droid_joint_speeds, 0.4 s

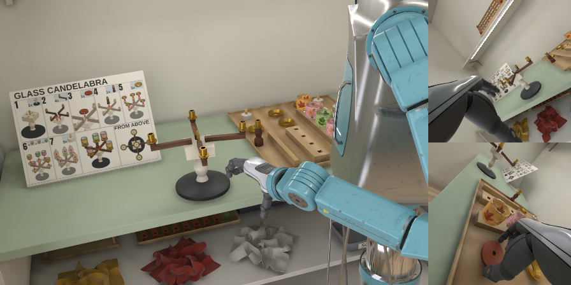R joints -52 -1 53 105 81 -51 -71, 35 -469 23, 0 0 -100, 100 -6 0, 40, tips 15 9 124, 15 85 126, 6 44 74. L joints -24 29 -13 133 45 -32 -27, 325 113 173, 39 -37 -84, -62 57 -54, 96, tips 15 12 123, 21 -106 124, 4 -106 125. Torso joints 418. Base. Camera 171 1050 763, 21 -87 -44, -98 -19 -8

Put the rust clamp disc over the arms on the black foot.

[0.02, 0.00, -0.01, -0.04, 0.01, 0.01, -0.03, 0.74, 0.000, 0.011, 0.000, 0.000, -0.015, -0.001, 0.000, 0.000, 0.000, 0.00, -0.01, 0.00, 0.00, -0.01, -0.01, 0.00, 0.00, 0.000, 0.000, 0.000, 0.000, 0.000, 0.000, 0.000, 0.000, 0.000, 0.000, 0.000, 0.000, 0.000]
